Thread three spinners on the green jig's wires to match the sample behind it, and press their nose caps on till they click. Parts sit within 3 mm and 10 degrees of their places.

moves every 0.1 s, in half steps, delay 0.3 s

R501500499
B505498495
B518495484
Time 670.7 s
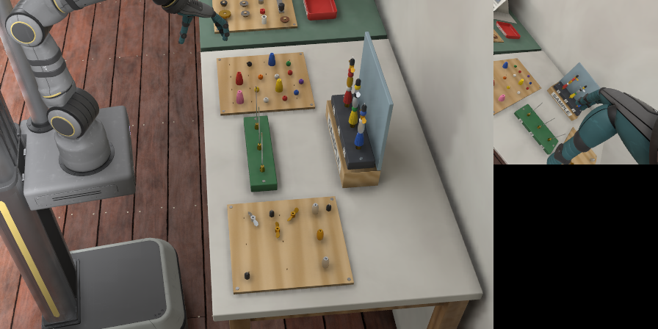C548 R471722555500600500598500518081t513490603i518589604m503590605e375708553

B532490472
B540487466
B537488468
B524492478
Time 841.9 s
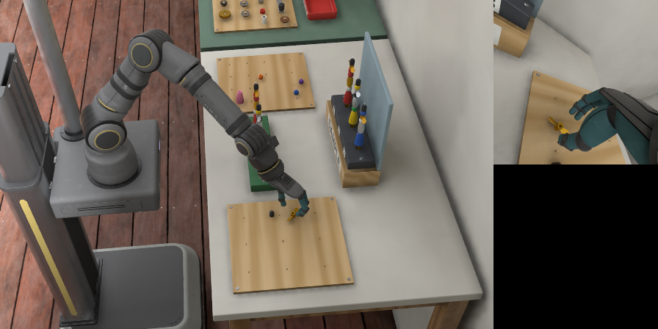C548 R521810497500600500582500443034t513516605i520562605m506562605e441728550

R506536503t500507500i500495500m500495500
R504534501t500506500i500495500m500495500
R500524500t500505500i500495500m500495500
R500514500t500505500i500495500m500495500
Rt500506500i500494500m500495500
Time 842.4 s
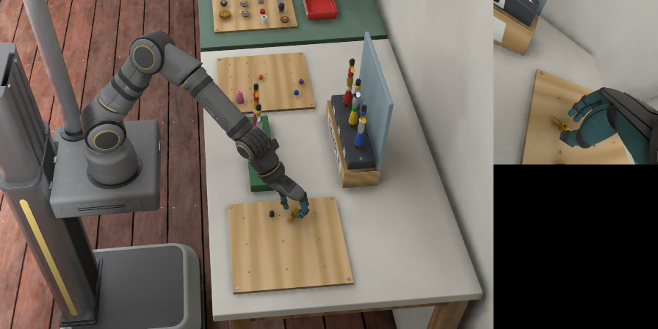C548 R522812498500600500583500444024t513521605i520558605m506558605e442728549

Rt500506500i500494500m500495500
Rt500506500i500494500m500495500
Rt500501499i500497500m500497500
Rt500505498i500498499m500499499
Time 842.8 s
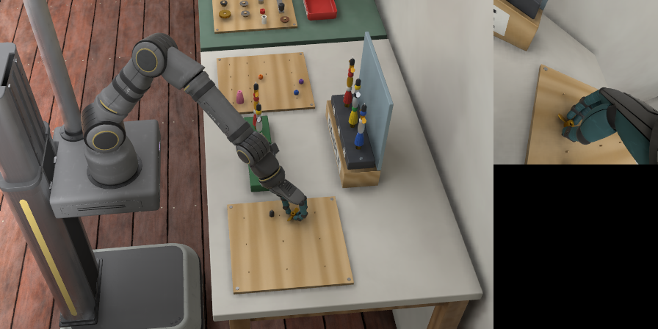C548 R522816498500600500583500445011t513528605i520552606m506552605e443729548

hold
hold
hold
R500482500500498500500
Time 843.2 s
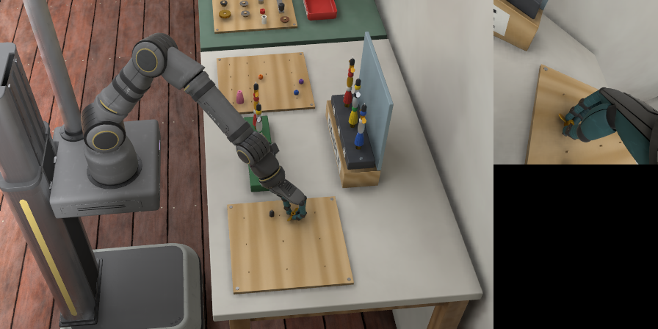C548 R522816498500600500583500445007t513529605i520548606m506549606e443729548

R499462501500496500500
R496428510500484500500
R489404520500474500500
R481388534500464500500
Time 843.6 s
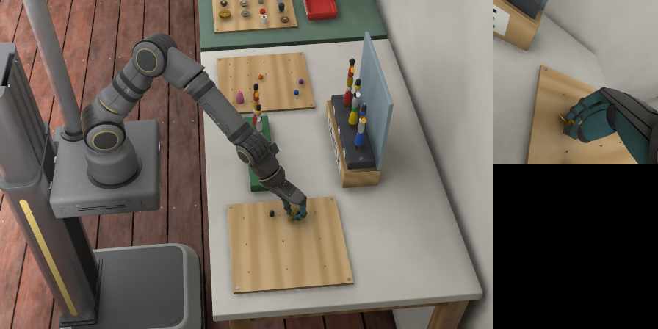C548 R522816498500600500584500445006t512531605i520549606m506550605e443729548

R472386548500460500500
R467390563500458500500
R463396573500458500500t501504499
R459402580500460500500
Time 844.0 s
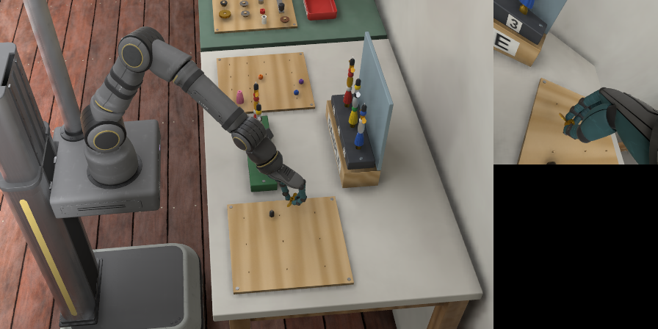C548 R521804500500600500589500454006t512531605i520549606m506550605e434723547

R454412587501460501500
R449432595500460503500
R449450598500460503500
R456474585501468501500
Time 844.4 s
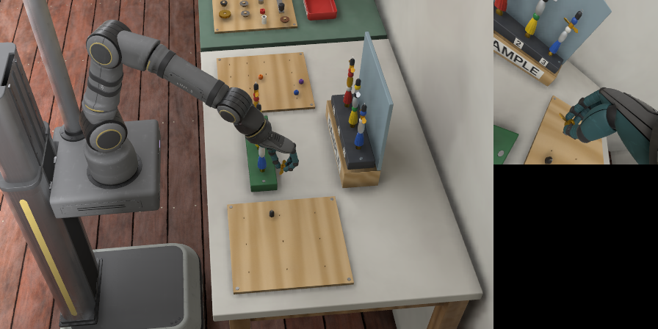C548 R515784512501600500598499479006t513531605i520549606m506550605e418717543

R467492565501476501500
R481502537
hold
R499500504500498500500
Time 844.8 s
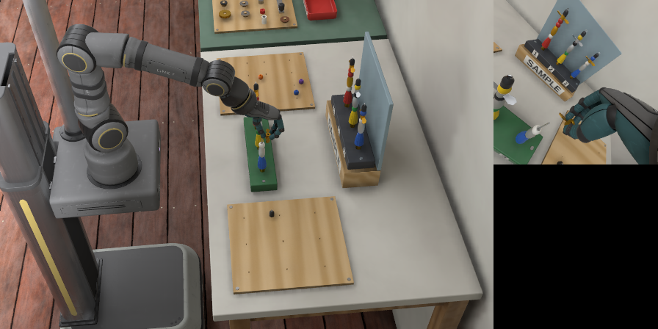C548 R507775526500600499600500499006t513531605i520549606m506550605e403716537

hold
hold
hold
R501508499500494500500
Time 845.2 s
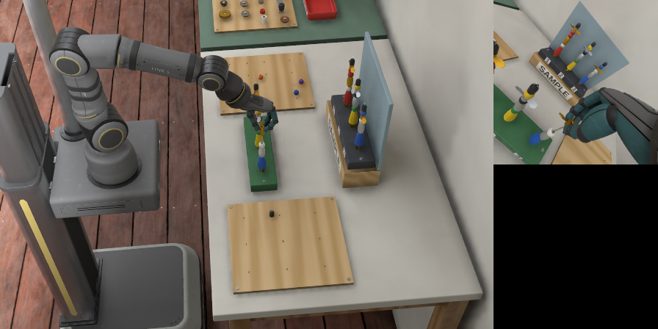C548 R503774533500600500600500507006t513531605i520549606m506550605e400716535

R500518497500488500500
R500532497
R499542499
R499548499500498500500
R500546500
